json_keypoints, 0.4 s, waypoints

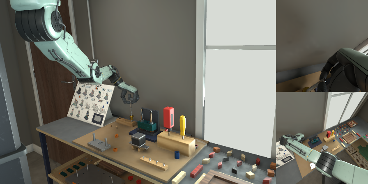R 731 333 168, 0 0 -100, 73 -68 0, 0, tips 22 42 128, 26 65 131, 8 53 77, -13 50 69. Base. Camera -233 -786 641, 66 71 -26, 72 -69 -6
{"arm": {"points": [730.6, 332.7, 287.8, 723.7, 339.4, 167.7, 738.3, 325.8, 167.8], "thumb": [22.1, 41.7, 128.0], "index": [26.3, 65.3, 130.6], "middle": [8.1, 52.5, 77.4], "ring": [-13.3, 49.8, 69.0]}, "base": [0.0, 0.0, 0.000]}

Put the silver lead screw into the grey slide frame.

{"arm": {"points": [731.0, 332.7, 306.8, 724.0, 339.7, 186.8, 738.6, 326.0, 186.8], "thumb": [23.4, 50.2, 124.0], "index": [26.6, 57.9, 126.5], "middle": [8.1, 53.5, 76.3], "ring": [-13.3, 52.0, 67.5]}}
